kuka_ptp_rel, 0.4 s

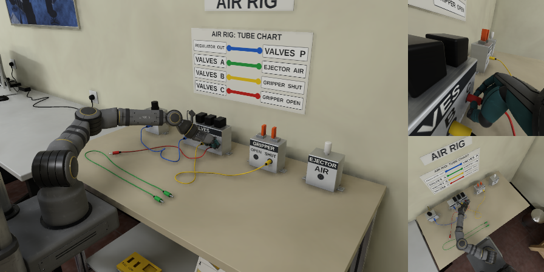R joints -42 78 -80 81 55 34 80, 658 -118 38, 60 -2 -80, -2 -100 0, 2, tips 12 27 90, 15 46 93, 5 37 53. Torso joints 508. Base. Camera -292 -836 602, 71 58 -40, 62 -78 -3

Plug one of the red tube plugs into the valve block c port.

PTP_REL {A1 -2.28, A2 -1.76, A3 0.75, A4 4.89, A5 0.55, A6 -2.25, A7 -2.39}
GRIP(0.0)
SET_base({forward 0.4, left 0.1, turn_left 0.01})
